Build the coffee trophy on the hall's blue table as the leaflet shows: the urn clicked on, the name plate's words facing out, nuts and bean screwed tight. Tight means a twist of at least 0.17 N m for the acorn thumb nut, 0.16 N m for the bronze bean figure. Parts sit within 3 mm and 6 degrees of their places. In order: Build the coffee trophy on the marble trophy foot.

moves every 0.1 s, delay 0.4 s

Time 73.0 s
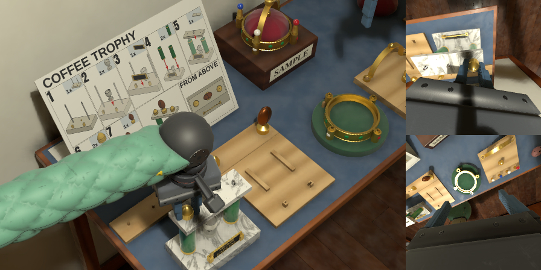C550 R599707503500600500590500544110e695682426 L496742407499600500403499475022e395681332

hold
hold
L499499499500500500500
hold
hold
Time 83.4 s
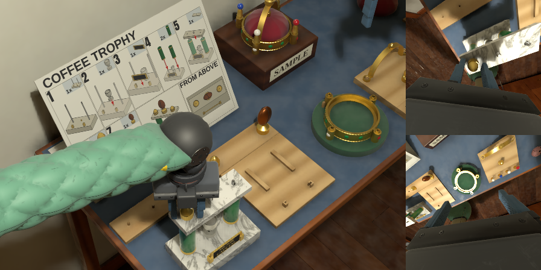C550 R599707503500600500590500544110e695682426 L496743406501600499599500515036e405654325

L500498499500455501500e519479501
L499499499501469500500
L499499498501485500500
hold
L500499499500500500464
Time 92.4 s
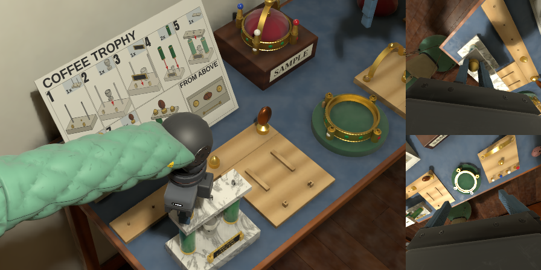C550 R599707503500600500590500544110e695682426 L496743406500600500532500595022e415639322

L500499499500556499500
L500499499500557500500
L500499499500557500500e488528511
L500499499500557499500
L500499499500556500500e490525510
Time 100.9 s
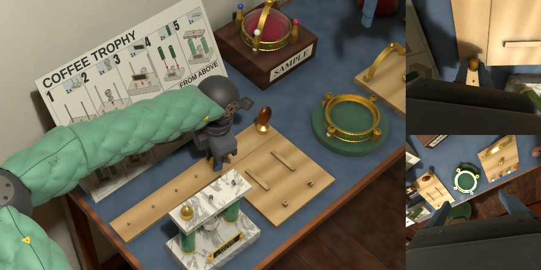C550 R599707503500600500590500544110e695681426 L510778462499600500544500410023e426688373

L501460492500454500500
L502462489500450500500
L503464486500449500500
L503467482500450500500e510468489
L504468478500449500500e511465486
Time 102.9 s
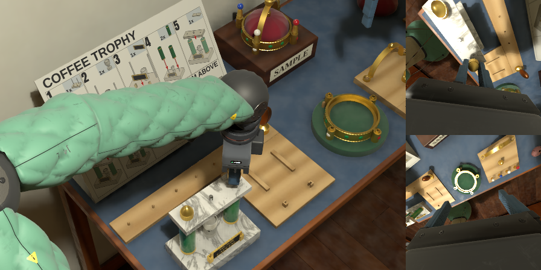C550 R599707502500600500590500544110e695681426 L518737424499600500509500600023e441627339

hold
L500500499
L500502499500500499500
L500503498
L499504498
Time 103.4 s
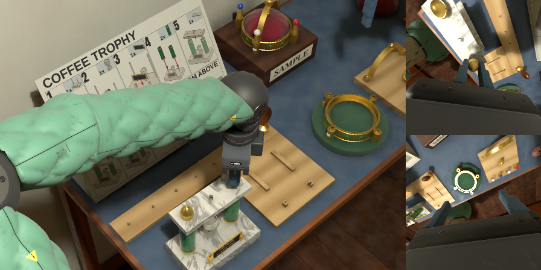C550 R599707502500600500590500544110e695681426 L518738424499600500509500600023e441628339

L499503498
L499503499
L500503499
L500505499
L500504498
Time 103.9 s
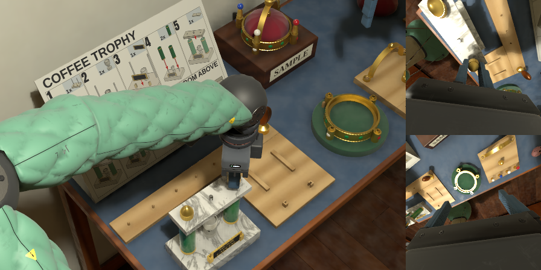C550 R599707503500600500590500544110e695681426 L518740424500600500509500600023e441628340

hold
L500498498
hold
hold
hold
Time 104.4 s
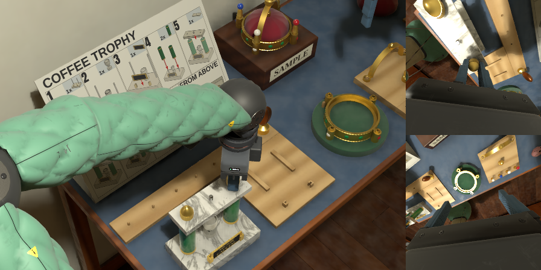C550 R599707503500600500590500544110e695681426 L518742424500600500509500600022e441629341

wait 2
L500499498501515500500
L500499498501531500500
L500499498500544500500
L500500498500551499500
L501500498500556499500e476536517
L500500498500556500500
L501500498500556500500
L500500498499557500500e483535515
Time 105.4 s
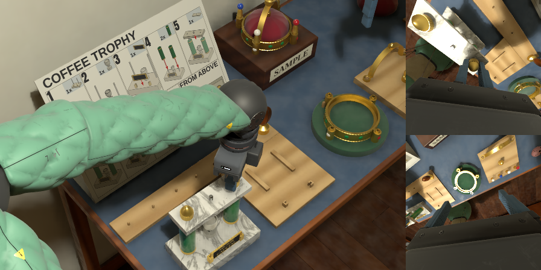C550 R599707503500600500590500544110e695681426 L518742424499600500544500590022e435635343

L500500499499556500500
L500500499499555500500
L500500499499556500500e488531514
L501500499500557499500
L501500499500557499500e491529512
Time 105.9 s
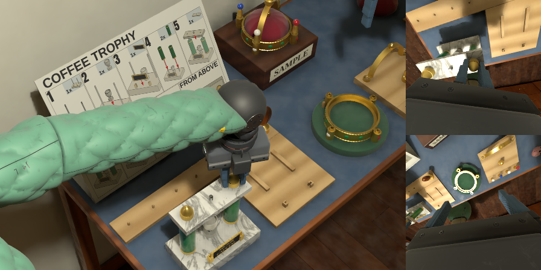C550 R599707503500600500590500544110e695682426 L518742424500600500599500512022e424650347

L501500499500556500500
L501500499500557500500
L501500499499556500500e493527512
L501500499499556499500
L501500499499557499500e495526510
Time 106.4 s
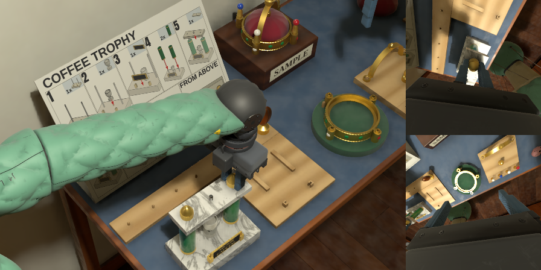C550 R599707503500600500590500544110e695682426 L518742424500600500565500424022e417663351

L501500498499556499500
L501500498500557500500e496525509
L501500498499556500500
L501500498499556500500e498523510
L501500498499556500500
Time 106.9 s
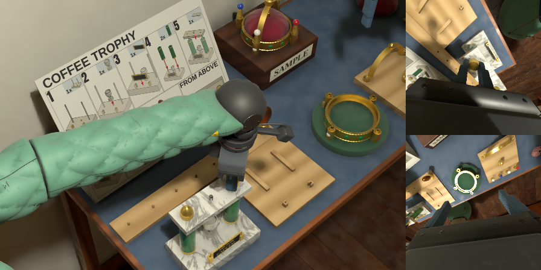C550 R599707503500600500590500544110e695682426 L518742424499600500462500407022e413676355

L501500498499555500500e499522509
L501500498499549500500
L501500498499541500500
L501500498499525500500e501512506
hold
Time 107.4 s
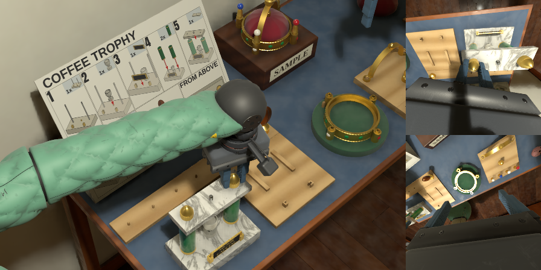C550 R599707503500600500590500544110e695681426 L518742424499600501402500480022e411686358

hold
hold
L500499499500500500500
hold
hold
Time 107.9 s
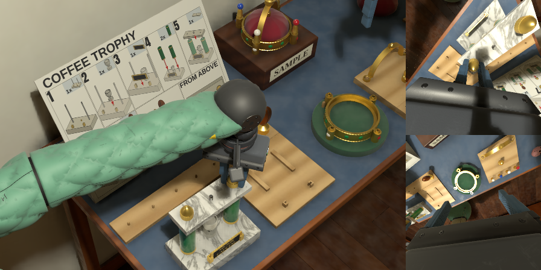C550 R599707503500600500590500544110e695682426 L518742424500600500404500528022e410689359

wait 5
L499499499500500500514
hold
hold
L500498498
L500498498500497500500
L500499498500483500500
L501499498500467500500
L501499498500454500500e504489500
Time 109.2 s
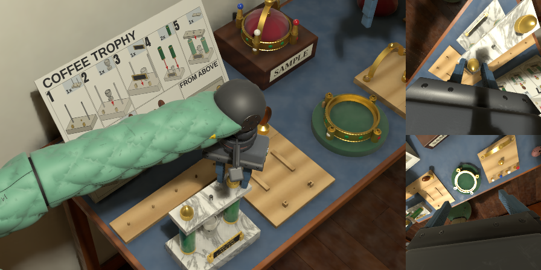C550 R599707503500600500590500544110e695682426 L518742424500600500404500528036e410690359

L500499499500447500500
L499498499500444500500e504485498
L499498499501442500500
L499498499501442500500e506483498
L500499498500443499500
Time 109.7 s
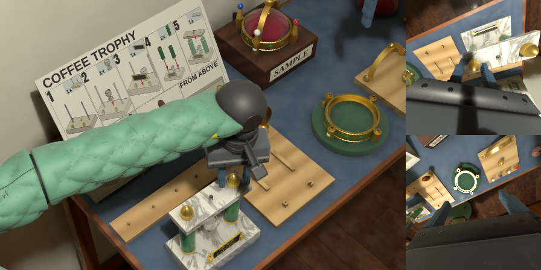C550 R599707503500600500590500544110e695682426 L518743424500600500403499477036e411686358

L500498498500442499500e507483498
L499498499500441500500
L499498499501441500500e509480498
L499499499501441500500
L500498498500443500500e510480498
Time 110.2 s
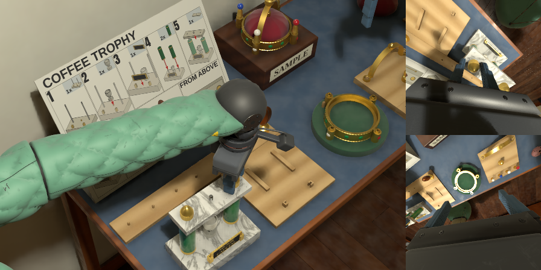C550 R599707503500600500590500544110e695682426 L518743424500600499479499402036e413675355

L500498498500442500500
L500498499500442500500e513478497
L500498499500442500500
L499498499501441500500
L499498498501441500500e516476497
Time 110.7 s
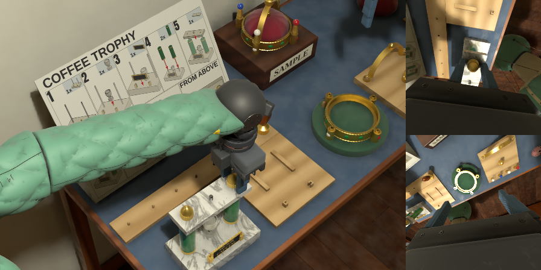C550 R599707503500600500590500544110e695681426 L518742424500600499567499426036e416665352

L499498498500442500500
L500498499500443500500
L500499499500442500500e523475497
L499498499500443500500
L499497499500450500500
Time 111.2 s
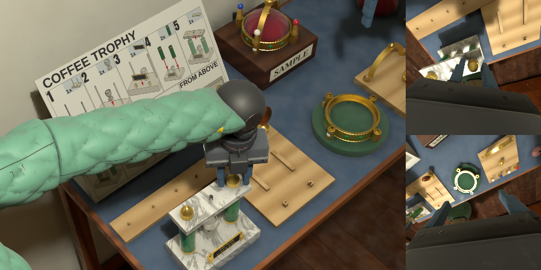C550 R599707503500600500590500544110e695681426 L518742424500600500598500519036e423652348

L499498499500460500500
L499499498500477500500
hold
hold
L500498499500501500464
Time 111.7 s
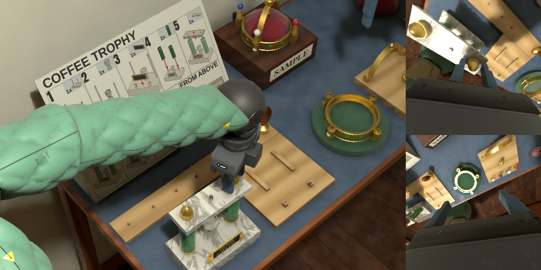C550 R599707503500600500590500544110e695682426 L518742424500600500535500594036e434636343

hold
hold
hold
L500499499501503500500
L500499499501517500500
